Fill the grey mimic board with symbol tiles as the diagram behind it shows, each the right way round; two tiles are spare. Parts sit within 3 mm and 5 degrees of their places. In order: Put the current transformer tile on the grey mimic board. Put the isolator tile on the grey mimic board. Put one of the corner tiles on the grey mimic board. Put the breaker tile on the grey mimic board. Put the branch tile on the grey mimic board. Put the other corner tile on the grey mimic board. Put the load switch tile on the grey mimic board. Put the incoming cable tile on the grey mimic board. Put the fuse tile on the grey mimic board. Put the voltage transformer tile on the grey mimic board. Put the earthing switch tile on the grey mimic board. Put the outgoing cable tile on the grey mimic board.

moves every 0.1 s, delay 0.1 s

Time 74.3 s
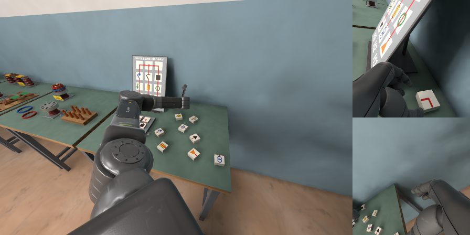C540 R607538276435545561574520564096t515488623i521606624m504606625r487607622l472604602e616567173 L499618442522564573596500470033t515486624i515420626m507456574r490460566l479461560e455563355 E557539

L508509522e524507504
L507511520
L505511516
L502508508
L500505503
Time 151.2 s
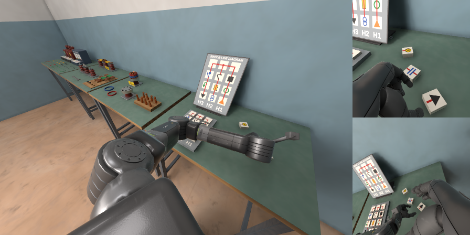C540 R606539277435545561574520564096t515488623i521606624m504606625r487607622l472604602e615567174 L597615331555584502504499400029t515483624i515423625m506456574r490460566l478461559e503589345 E557539

L504502495
L501500499500498500500
L499499500
hold
hold
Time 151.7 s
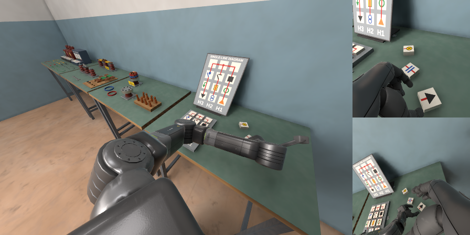C540 R606539277435545561574520564096t515488623i521606624m504606625r487607622l472604602e615567174 L599616330554584505510500400029t515483624i515423625m506456574r490460566l478461559e509590341 E557539

hold
hold
L498500501
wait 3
L505501500t500504500i500496500
L511504501t500507500i500492500
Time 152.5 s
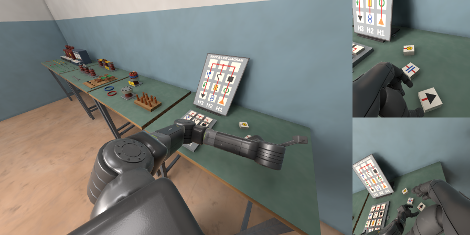C540 R606539277435545561574520564096t515488623i521606624m504606625r487607622l472604602e615567174 L600616330554584505510500400030t515484624i515423625m506456574r490460566l478461559e509590340 E557539

L517510502i500493500
L519514502
L518516501
L513515501
L507512501
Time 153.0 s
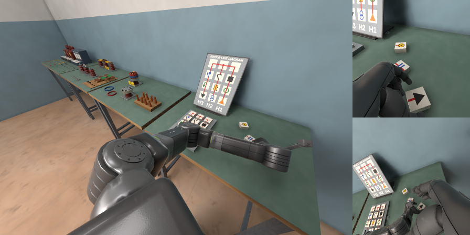C540 R606539277435545561574520564096t515488623i521606624m504606625r487607622l472604602e615567174 L608623331554584505510500400039t515490624i515416625m506456574r490460566l478461559e514592336 E557539

L503508501e502500499
hold
L499500500
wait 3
L499499500t500493500i500506500
L499500500t500487500i500512500
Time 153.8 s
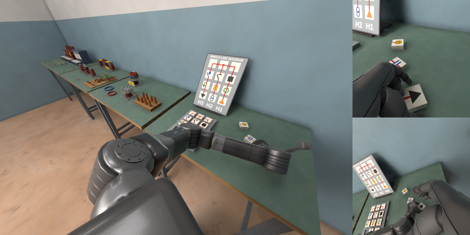C540 R606539277435545561574520564096t515488623i521606624m504606625r487607622l472604602e615567174 L609626331554584505510500400039t515490624i515416625m506456574r490460566l478461559e514592336 E557539

Lt500488500i500512500
L499500500t500490500i500511500
Lt500500499i500503500
L499498500t501493498i502510498m500500497r500500498l501499498
L499492500t501485497i502516496r500500497
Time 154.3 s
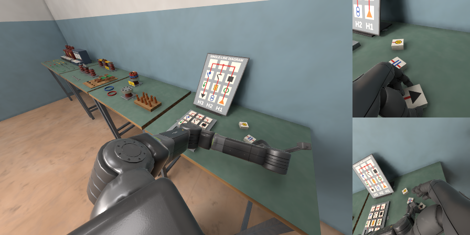C540 R606539277435545561574520564096t515488623i521606624m504606625r487607622l472604602e615567174 L609626331554584505510500400025t515482624i515426626m506456574r490460565l479461559e514593336 E557539

L499483500t501483497i502516496m500500497l501500497
L497474501500502499500t502480496i502517496m500500497r500500497l500500498
L494469502500503499500m500500497r500500497l500500498
L488471506501507498500m500500497r500500497l500500498
L481478509501511498500m500500497r500500497l501499498e473489522
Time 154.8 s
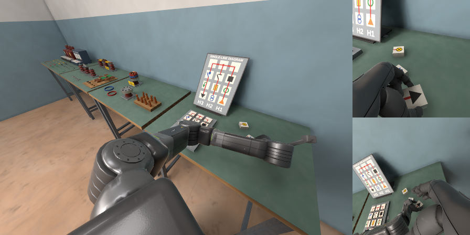C540 R606539277435545561574520564096t515488623i521606624m504606625r487607622l472604602e615567174 L607614332555583503505500400024t515481624i516427625m506456568r490460561l479460555e512589340 E557539

L473488513500515496500e456490527
L468495516500518495500m500500497r500499497l500499498
L465499517500520495500
L465500516500521495500m500500497l500500498
L466500516499521496500
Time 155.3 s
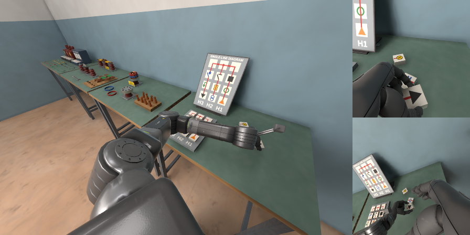C540 R606538277435545561574520564096t515488623i521606624m504606625r487607622l472604602e616567174 L593612338560579486475502403024t515481624i516427625m506456564r490459557l479459552e485584351 E557539

L467499516499521496500m500499498r500499499l500499499
L467499516499521496500
L466499515499521497500
L467499515499521497500r499499499
L468499515498521497500
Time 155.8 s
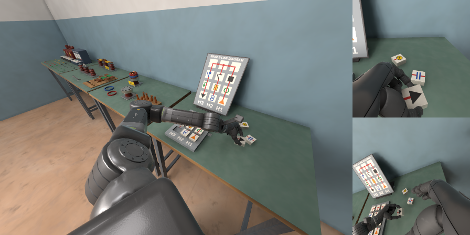C540 R607538277435545561574520564096t515488623i521606624m504606625r487607622l472604602e616567174 L576612346554576463442502419024t515481624i516427625m506455562r490458556l478458551e458570355 E557539

L472498514499518498500
L477497511499515498500
L479499509500514499500
L479499510500513499500
L479499510500513500500
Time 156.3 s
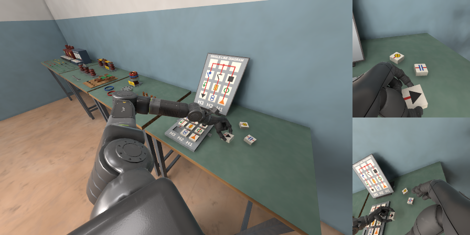C540 R607538277435545561574520564096t515488623i521606624m504606625r487607622l472604602e616567174 L563612352544574449423503437024t515481624i516427625m506455562r490458556l478458551e447560353 E557539

L479499509500514500500
L475499510501517500500
L472498512501520499500
L470497513501521499500
L469497514502522499500
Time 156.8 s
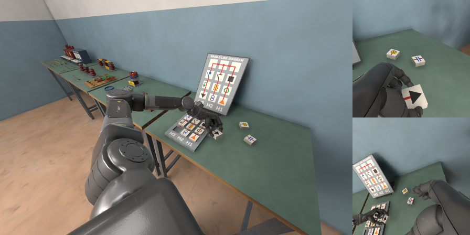C540 R607538277435545561574520564096t515488623i521606624m504606625r487607622l472604602e616567174 L550612358528574439408504461024t515481624i516427625m506455562r490458556l478458551e444559352 E557539

L468497514503522499500
L468498513503521500500
L469499512503521500500
L469498513504521500500
L469499513505521500500
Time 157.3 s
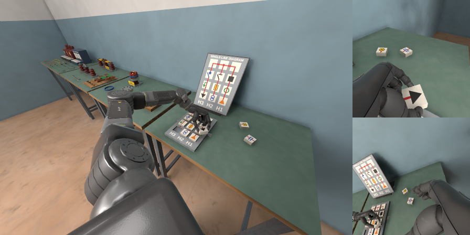C540 R607538277435545561574520564096t515488623i521606624m504606625r487607622l472604602e616567174 L534611365507577437400506497024t515481624i516427625m506455562r490458556l478458551e446561353 E557539

L469498513505520500500t503480496r500499500
L469498512505520499500
L468498512505521499500
L468499511505521498500
L469499512505521498500
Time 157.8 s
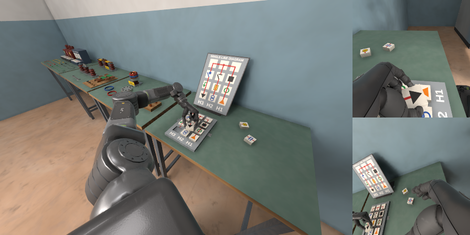C540 R607538277435545561574520564096t515488623i521606624m504606625r487607622l472604602e616567173 L517612372487583445406507533024t516480624i516427625m506455562r490457556l478458551e450563354 E557539

L469501512506520497500
L470505511506519497500
L474511509504516497500
L480515506503512498500
L488514503502507499500
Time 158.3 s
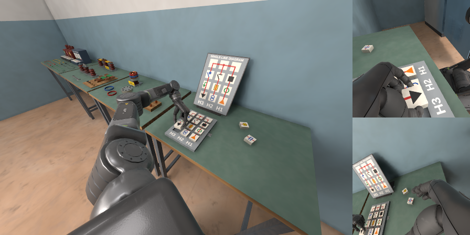C540 R607538277435545561574520564096t515488623i521606624m504606625r487607622l472604602e616567173 L503616378478588457420508559024t516480624i516427625m506455562r490457556l478458551e453565354 E557539

L495511501501504500500
hold
L500501499
L499499499501500500500
hold
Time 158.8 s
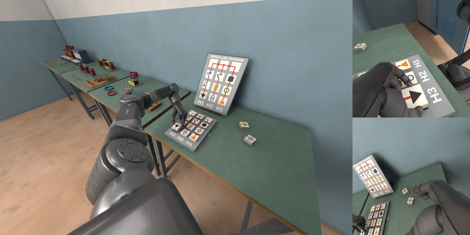C540 R607538277435545561574520564096t515488623i521606624m504606625r487607622l472604602e616567173 L501619379476588459422508562024t516480624i516427625m506455562r490457556l478458551e454566355 E557539

hold
L501502498501500499500
L501505498501500498500
L499505498
L497503498
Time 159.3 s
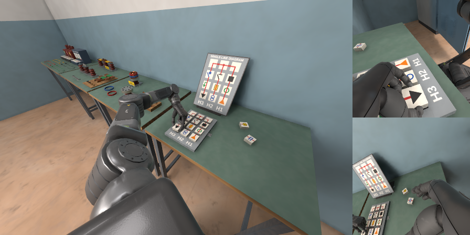C540 R607538277435545561574520564096t515488623i521606624m504606625r487607622l472604602e616567173 L501621379478589460422508562024t516480624i516427625m506455562r490457556l478458551e454566354 E557539

L497502499500500503500
L499502499499500506500
L502504499499500508500t501482496i501519496
L503505499499500508500
L502503499499500505500
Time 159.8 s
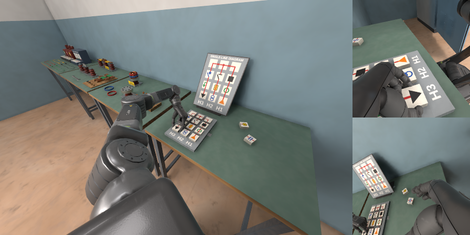C540 R607538277435545561574520564096t515488623i521606624m504606625r487607622l472604602e616567173 L501623379470586458421502562024t516479624i514426625m506455562r490457556l478458551e457568355 E557539

hold
hold
L500499499t501487497i502515497
L500498499t500496499i501505499
Lt500501500i500499500
L500496499t500501500
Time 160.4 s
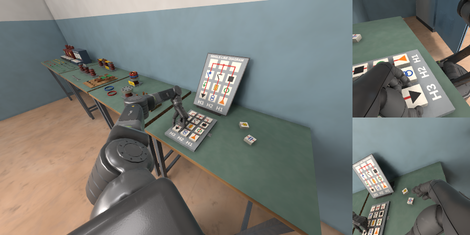C540 R607538277435545561574520564096t515488623i521606624m504606625r487607622l472604602e616567174 L502623379468585458421501562025t516481624i514426625m506455562r490457556l478458551e458568355 E557539

L500493499t500501500i500498500
L499489498t500502500i500498500
L495483498500498501500
L488477497499496502500m500500502r500501501l500501501
L476472497497492502500m500501506r500500503l500500503
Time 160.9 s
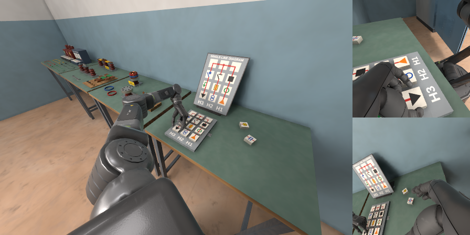C540 R607538277435545561574520564096t515488623i521606624m504606625r487607622l472604602e616567173 L500619379468585457420501560029t516483624i514423625m506455562r490457556l478458551e455565355 E557539

L465471495496489502500i501500500m500502507r500501504l501502505
L455472495495485503500m500501507r500503504l500501503
L449474494494483504500t499500500m500500506r500503504l501502504
L447480493493482503500r500502504l501501504
L447486493493483502500r500500502l501501503
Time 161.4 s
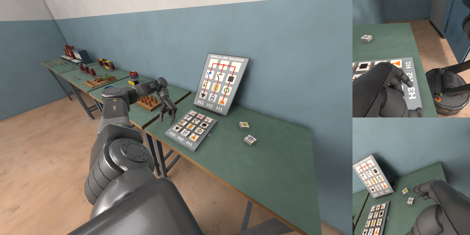C540 R607538277435545561574520564096t515488623i521606624m504606625r487607622l472604602e616567173 L481605376476579444409500541029t515483624i515423625m506457573r490461562l478461557e436552349 E557539

L452493494494484502500m500500501r500500502
L459497495495486502500l500500501
L471500497496490502500r500499502
L482499498498494501500
L492499498
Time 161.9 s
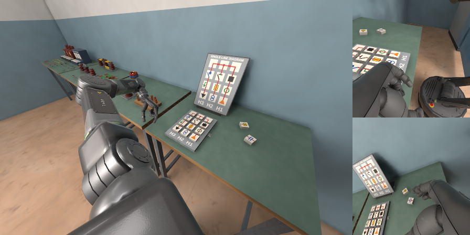C540 R607538277435545561574520564096t515488623i521606624m504606625r487607622l472604602e616567174 L461603374488573433402500518029t515483624i515423625m506457574r490460565l479461560e429542344 E557539

hold
L500499499
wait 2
L501499499
hold
L502499498
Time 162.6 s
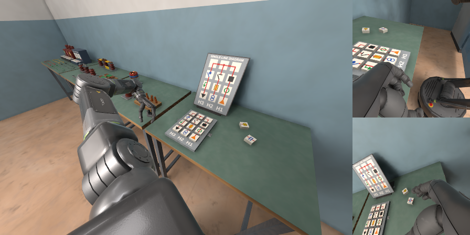C540 R607538277435545561574520564096t515488623i521606624m504606625r487607622l472604602e616567173 L459603374489573433401500517029t515483624i515423625m506457574r490460566l479461560e429541343 E557539

L502499498499500500500
L502499498
hold
hold
hold
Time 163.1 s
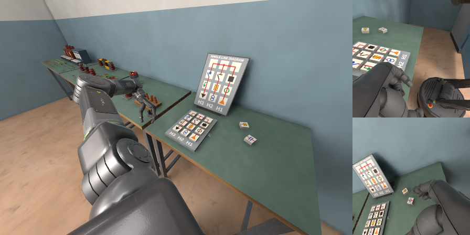C540 R607538277435545561574520564096t515488623i521606624m504606625r487607622l472604602e616567173 L460603373489573432401500517029t515483624i515423625m506457574r490460566l479461560e429542344 E557539

hold
hold
hold
hold
hold
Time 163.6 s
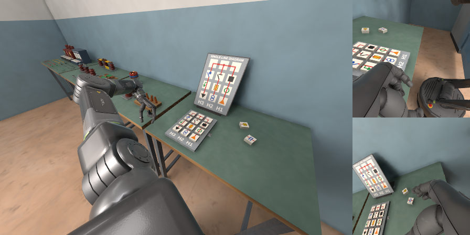C540 R607538277435545561574520564096t515488623i521606624m504606625r487607622l472604602e616567173 L460603373489573432401500517029t515483624i515423625m506457574r490460566l479461560e429542344 E557539

done
